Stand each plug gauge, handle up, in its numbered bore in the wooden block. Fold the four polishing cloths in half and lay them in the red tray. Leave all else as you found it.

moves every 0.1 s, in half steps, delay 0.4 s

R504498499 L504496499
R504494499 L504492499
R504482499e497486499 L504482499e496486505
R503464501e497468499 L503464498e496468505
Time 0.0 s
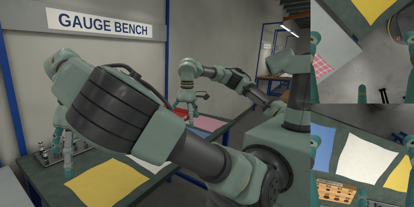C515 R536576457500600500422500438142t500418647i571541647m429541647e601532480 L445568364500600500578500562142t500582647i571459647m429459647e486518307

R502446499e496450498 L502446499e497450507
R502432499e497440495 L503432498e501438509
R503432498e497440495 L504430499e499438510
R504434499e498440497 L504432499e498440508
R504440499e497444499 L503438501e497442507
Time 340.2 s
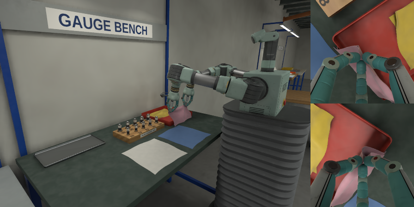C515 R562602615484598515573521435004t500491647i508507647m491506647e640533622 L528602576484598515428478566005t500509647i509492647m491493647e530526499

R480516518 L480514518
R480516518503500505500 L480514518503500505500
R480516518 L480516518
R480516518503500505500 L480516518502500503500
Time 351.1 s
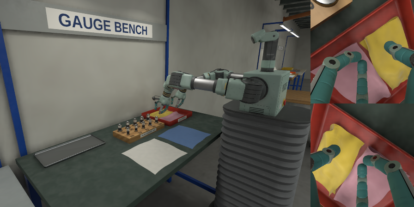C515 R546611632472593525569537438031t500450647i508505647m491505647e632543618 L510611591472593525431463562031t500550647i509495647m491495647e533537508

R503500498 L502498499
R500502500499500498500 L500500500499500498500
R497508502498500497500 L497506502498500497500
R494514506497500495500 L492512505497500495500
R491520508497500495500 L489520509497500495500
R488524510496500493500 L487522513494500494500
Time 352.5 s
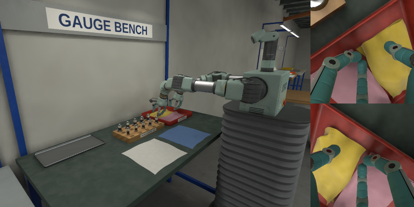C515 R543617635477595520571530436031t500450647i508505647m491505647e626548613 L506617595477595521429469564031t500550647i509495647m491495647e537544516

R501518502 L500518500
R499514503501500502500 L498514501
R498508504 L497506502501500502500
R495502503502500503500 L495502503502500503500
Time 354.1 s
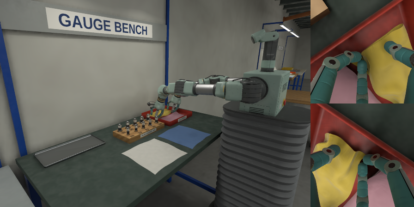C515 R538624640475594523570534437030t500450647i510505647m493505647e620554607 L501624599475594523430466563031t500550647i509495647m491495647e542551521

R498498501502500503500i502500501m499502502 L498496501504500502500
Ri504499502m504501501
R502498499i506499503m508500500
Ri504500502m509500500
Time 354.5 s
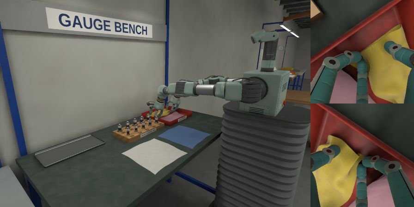C515 R536624641473593524570536438031t500450647i506506645m489505646e619555606 L499624601473593524431464562031t500550647i509495647m491495647e543552523

Rm507500500
Ri502503501m502500500
Ri501504501m497501500
Ri499505500m492501500
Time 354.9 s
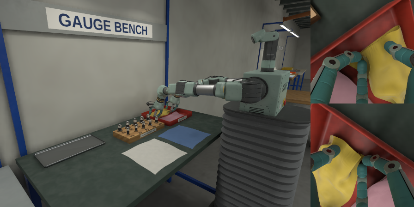C515 R535624642472593525569538438030t500450647i508504646m492505646e618556605 L499624601472593526431462562031t500550647i509495647m491495647e544553523

Ri498506500m492500500
Ri498507500m492500500 L506496494
R507498496m492502501 L506494494
Ri501505502m496502501
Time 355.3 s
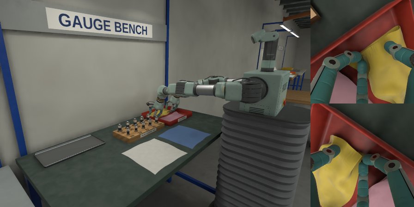C515 R535624642472593525569538438028t500450647i510504647m496505646e618556605 L499624601472593526431462562031t500550647i509495647m491495647e543553523

Ri503503503m502502501
Ri504500503m509501500
Ri506497503m510502500
Ri508496503m510502500
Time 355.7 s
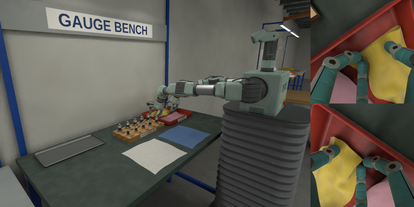C515 R535624642472593525569538438033t500450647i506507645m487505646e618556605 L499624601472593526431462562031t500550647i509495647m491495647e543552522

Ri508496502m507500499
Rm503499500 L505498497
hold
hold
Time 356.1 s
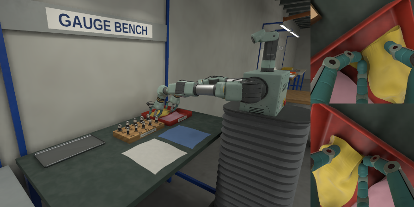C515 R535624642472593525569538438030t500450647i508506647m493506647e618555605 L499623601472593526431462562031t500550647i509495647m491495647e543552522

R505498497
R503498498499500498500
R501498497498500497500
R499498496i491508497m491498500
R499498496498500497500i490508496m489495500
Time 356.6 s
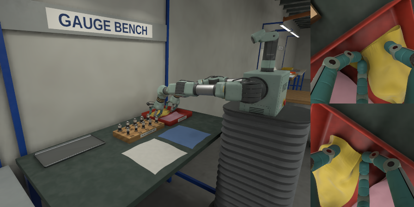C515 R535624642472593525569538438030t500450647i513500648m499505646e618556605 L499624601472593526431462562031t500550647i509495647m491495647e543552522

R501498494i490507496m490498500
R504498492i493507497m497502500
R507496493499500498500i498503501m501504501
Ri504498503m504506501
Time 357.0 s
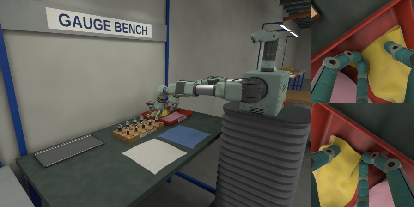C515 R534624642474593524570536438028t500450647i509503646m495503646e615556602 L499624601472593526431462562031t500550647i509495647m491495647e543552522

Ri509492504m506508502
Ri510493504m507509501
Ri511493503m506509501
Ri502499500m501507501
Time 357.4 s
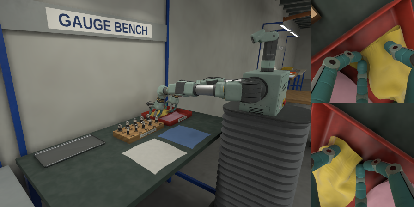C515 R533625642474594524570535438032t500450647i501510643m489502646e612557597 L499624601472593526431462562031t500550647i509495647m491495647e543552522

Ri498503499m495504502
Ri495504498m489500502 Lt500491499
Rm487495501 Lt500486501
Ri498501500m486495502 Lt500493504
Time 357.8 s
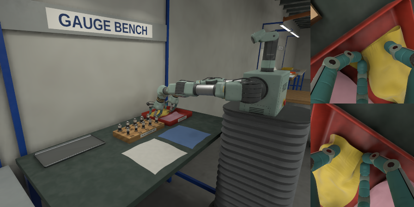C515 R533624642475594523570534438032t500450647i513501648m498508646e610557594 L499624601472593526431462562031t500550647i509495647m491495647e543552522

Ri499501501m486495502 Lt500493504
Ri499502501m492498502 Lt500490502
Ri500503501m500502502 Lt500485500
Ri501505502m511507501 Lt500484498
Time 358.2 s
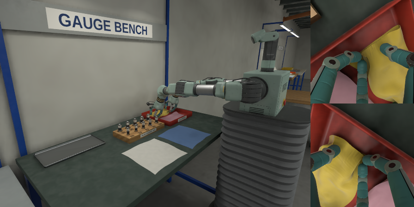C515 R533624642475594523570534437030t500450647i509504646m492506646e610557594 L499624601472593526431462562026t500543647i509495647m491495647e543552522

Ri502505502m512507501 Lt500484497
Rm513506499 Lt500484497
Lt500486497
hold
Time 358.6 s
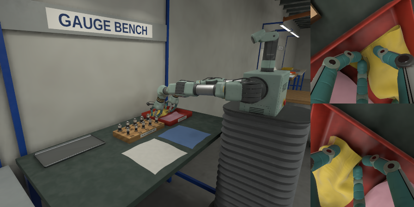C515 R533624642475594523570534438035t500450647i508504646m482500647e610557594 L499624601472593526431462562018t500531651i509495647m491495647e543552522

Ri501499499m494501499
Ri501498499m496500499
Ri501498499m497500500
Ri502499500m498501501
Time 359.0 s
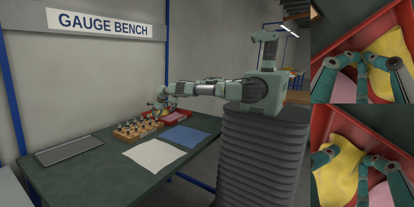C515 R533624642475594523570534438029t500450647i508506647m495505647e610557594 L499624601472593526431462562004t500510647i509495647m492495647e543552522

Ri502501501m497501502
Rt500507500i500501501m496502503
Rt500515501i499502501m495503504
Rt500514501i499503501
Rt500514500i498504501m494504503
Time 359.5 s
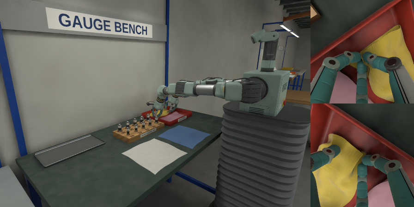C515 R533624642475594523570534437030t500450647i509503646m492504646e610557594 L499624601472593526431462562004t500509647i509494647m492494647e543552522

Rt500515499i499502500m494505503
Ri500501500
Ri501500500m494505502
Ri502499501
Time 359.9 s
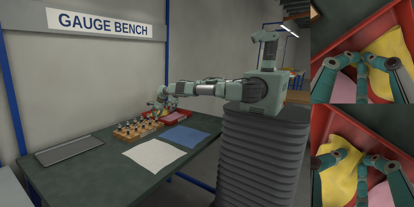C515 R533624642475594523570534438021t500464647i508505647m492504647e610557594 L499623601472593526431462562004t500509647i509494647m492494647e543552522

Ri502498500m494505501
Ri503498500
Rm496504502
Rm497503503
Ri499501500m501501502
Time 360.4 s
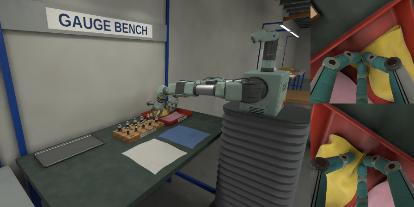C515 R533624642475594523570534438013t500477646i508505647m491505647e610557594 L499624601472593526431462562004t500509647i509494647m492494647e543552522

Rm504499501
Rm504499501
hold
Rm500501501
Ri499501501m497503501
Ri498502501m494505501
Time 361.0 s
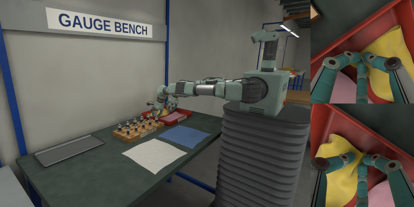C515 R533624642475594523570534438012t500477646i509504646m493504647e610557594 L499624601472593526431462562004t500509647i509494647m492494647e543552522

Rm494505500
Ri499503501m494504500
Rm495504500
hold
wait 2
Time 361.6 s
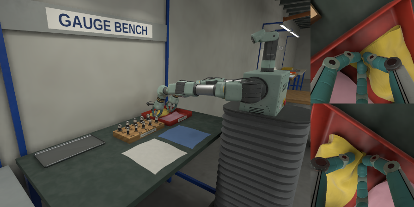C515 R533624642475594523570534438012t500477646i507504647m491505646e610557594 L499624601472593526431462562004t500509647i509494647m492494647e543552522

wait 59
R509500492501500502500
R509500492502500503500
hold
R508498495503500505500
